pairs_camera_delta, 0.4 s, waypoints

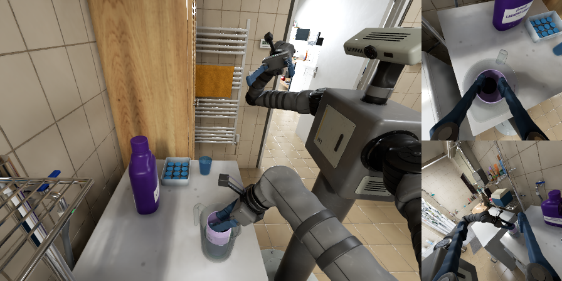R 192 -213 635, -42 61 -67, -83 5 56, 124. L 24 242 576, -51 59 63, 45 -43 78, 31. Camera 627, 5 -86 -50

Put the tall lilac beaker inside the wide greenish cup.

L: position x=+0 y=+2 z=+1 grip=-10
